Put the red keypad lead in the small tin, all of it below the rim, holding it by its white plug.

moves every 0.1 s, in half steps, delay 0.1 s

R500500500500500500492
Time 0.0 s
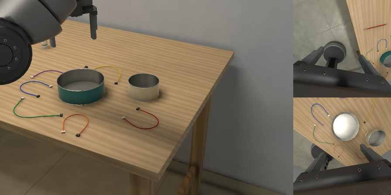C532 R451602488500600500586500551110e494512447 L338586462500600500586500551110e321504396

R507506496
R517514489500498500473
R535528479500494500500
R554544469500490500474
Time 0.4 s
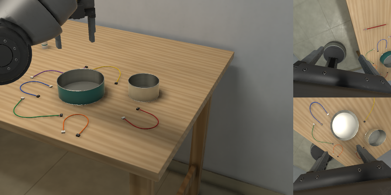C532 R454604487500600500585500552082e496514446 L337587462500600500586500551110e321504396

R565554463500488500500e557540469
R571558457500488500481e554534460
R572558456500490500500e552536456
R572560456500490500484
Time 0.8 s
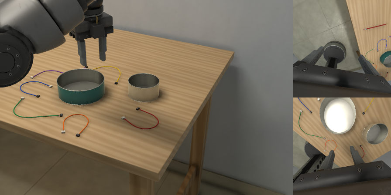C532 R467615479500600500581500559049e507522440 L338586462500600500586500551110e321504396

R572564456500490497500
R569566459500490497494
R558570465499490499500
R544570473500492500500
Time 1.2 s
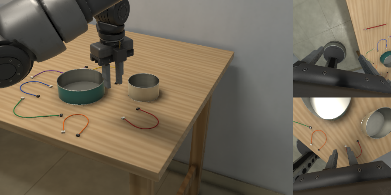C532 R481628470500600500576500565029e516529431 L338586462500600500586500551110e321504396

R528562483
R513546493501498499500
R503528497
R499512499 L499500499
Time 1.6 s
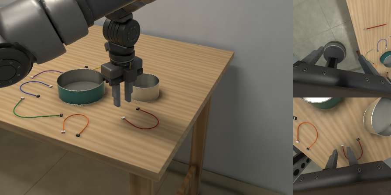C532 R486640468500600500574500567029e519533430 L338586462500600500586500551110e321504396

R500502500
hold
hold
R500502500500500500495
R501514499
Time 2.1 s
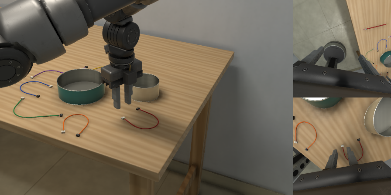C532 R486641467500600500574500567029e519534431 L338586462500600500586500551110e321504396

R503528497499500501493
R503536497
R501540499
R500536500
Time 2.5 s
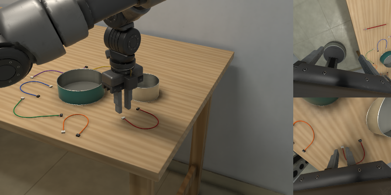C532 R487646467499600500574501567022e519537432 L338586462500600500586500551110e321504396

R499530499
R499518499
R499508499500500500478
hold
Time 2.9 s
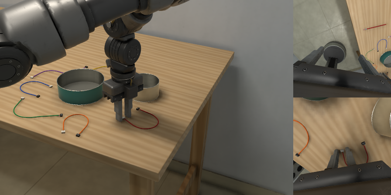C532 R487652467499600500574501567022e519542434 L338587462500600500586500551110e321504396

hold
hold
hold
hold
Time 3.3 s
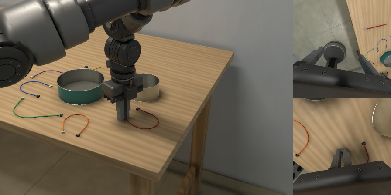C532 R487652467499600500574501567009e519542434 L338587462500600500586500551110e321504396

hold
hold
R500488500501500499500
R501474501
R500454506499496499500
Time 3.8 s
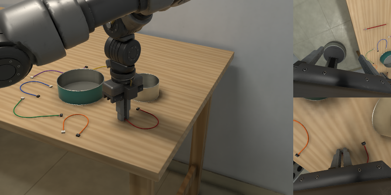C532 R487652467500600500574500567009e519541434 L338587462500600500586500551110e321504396

R499440507499488499500
R501424513499482499500
R504412516497476500500
R504402518496474501500
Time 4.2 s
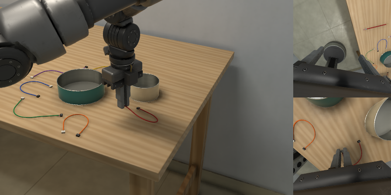C532 R487640469501600500569500572009e518534431 L338587462500600500586500551110e321504396

R504398518496472501500
R503396520497470500500
R504398521497466500500
R509402525496456501500e463436494
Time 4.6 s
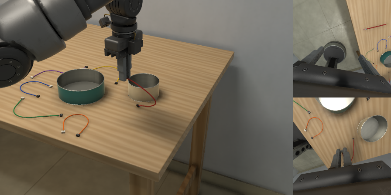C532 R488619473501600498553502585009e516523426 L338587462500600500586500551110e321504396

R514410531493448501500
R518442535492440503500
R521474538493438504500
R524502538494446503500
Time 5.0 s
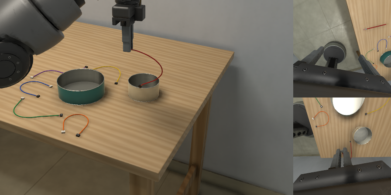C532 R491601479501600493520506598009e508511427 L337586462500600500586500551110e321504396

R526512537497458503500
R521514530499472501500
R516510521500482500500
R507506510
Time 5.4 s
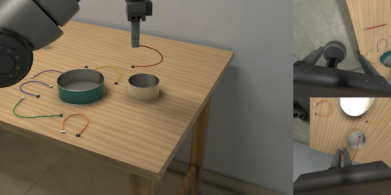C532 R495603486501600490489510599009e503511434 L338587462500600500586500551110e321504396

R501502504500498500500
hold
hold
hold
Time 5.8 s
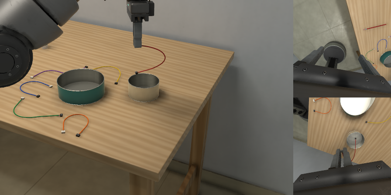C532 R496604488502600490485510598009e502511436 L338586462500600500586500551110e321504396

hold
hold
hold
hold
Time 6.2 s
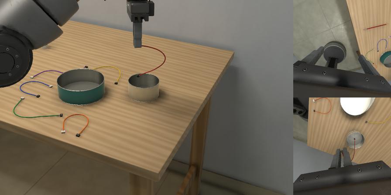C532 R496604488502600490485510598009e502511436 L338587462500600500586500551110e321504396

hold
R492512500499500501500
R484526501497500503500
R477540506497502506500
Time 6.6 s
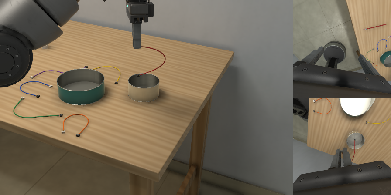C532 R495605488501599490485510598009e502511436 L338586462500600500586500551110e321504396

R475546511497504508500
R472548514496504510500
R473546516496506510500
R470544521496508516500
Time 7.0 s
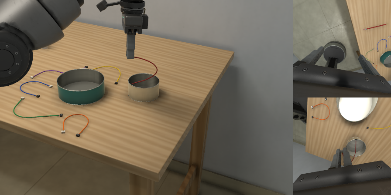C532 R490615490495599487487513598009e503518441 L338586462500600500586500551110e321504396

R468542527496512521500
R472540534496514527500
R479540535497516528500
R493542533501520530500
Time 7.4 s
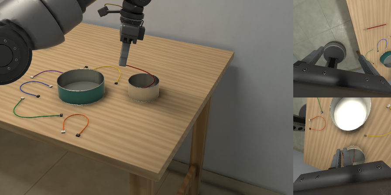C532 R484623496478596484493514599009e504528448 L338587462500600500586500551110e321504396

R504544530506522528500
R518542524509522525500
R528540517507524521500
R537534508504526518500
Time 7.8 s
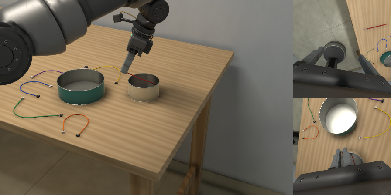C532 R486632502458591492506511599009e511542447 L338586462500600500586500551110e321504396

R540530503501528513500
R535536501501530507500
R525546500501534501500
R516550501500534497500
